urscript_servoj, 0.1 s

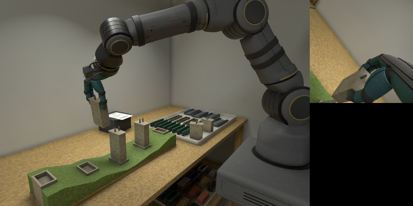R joints -40 27 13 79 -52 61 69, 489 324 1058, 12 -16 -98, 99 -1 13, 44, tips 12 10 105, 18 67 105, 3 67 105. Torso joints 539. Base. Camera 6 622 1181, 64 -74 -23, -76 -65 -1
servoj([-0.6894, 0.4678, 0.2188, 1.3759, -0.9143, 1.0565, 1.2021])
rq_move(115)
set_thumb([0.012, 0.010, 0.105])
set_index([0.018, 0.067, 0.105])
set_middle([0.003, 0.067, 0.105])
set_torso([0.539])
set_base([0.000, 0.000, 0.0000])

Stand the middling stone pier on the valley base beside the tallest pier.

servoj([-0.7939, 0.6019, 0.2290, 1.2359, -0.9504, 1.1139, 1.2509])
rq_move(161)
set_thumb([0.013, 0.039, 0.098])
set_index([0.017, 0.049, 0.101])
set_middle([0.004, 0.056, 0.103])
set_base([0.000, 0.000, 0.0001])
